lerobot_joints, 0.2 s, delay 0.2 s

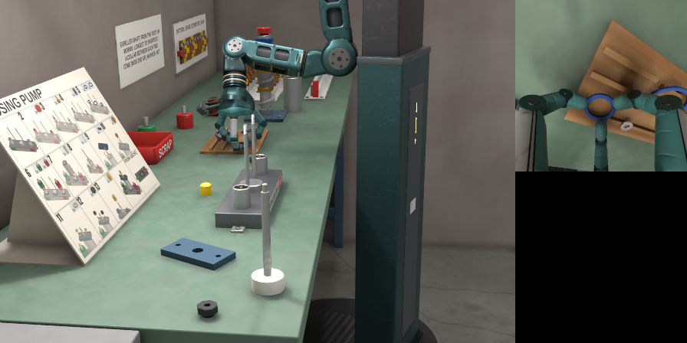R joints -20 -15 116 34 -101 99, 251 108 11, -1 -13 -99, 32 -94 12, 40, tips 0 -30 137, 24 14 136, -24 14 136. Torso joints 737. Base. Camera -621 1630 477, 46 -84 -29, -88 -47 -3
{"j1.pos": -20.3, "j2.pos": -15.0, "j3.pos": 116.0, "j4.pos": 33.6, "j5.pos": -100.8, "j6.pos": 99.2, "grip.pos": 27, "thumb_x.pos": 0.0, "thumb_y.pos": -30.3, "thumb_z.pos": 136.6, "index_x.pos": 23.9, "index_y.pos": 13.8, "index_z.pos": 136.3, "middle_x.pos": -23.7, "middle_y.pos": 13.7, "middle_z.pos": 136.4, "t1.pos": 737.4, "forward.pos": 0.0, "left.pos": 0.0, "turn_left.pos": 0.0}

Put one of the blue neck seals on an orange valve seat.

{"j1.pos": -24.6, "j2.pos": -14.6, "j3.pos": 120.4, "j4.pos": 34.4, "j5.pos": -103.8, "j6.pos": 104.6, "grip.pos": 17, "thumb_x.pos": 0.0, "thumb_y.pos": -23.3, "thumb_z.pos": 133.6, "index_x.pos": 14.8, "index_y.pos": 7.7, "index_z.pos": 131.8, "middle_x.pos": -14.8, "middle_y.pos": 7.7, "middle_z.pos": 132.2, "t1.pos": 737.4, "forward.pos": -0.1, "left.pos": 0.0, "turn_left.pos": 0.0}
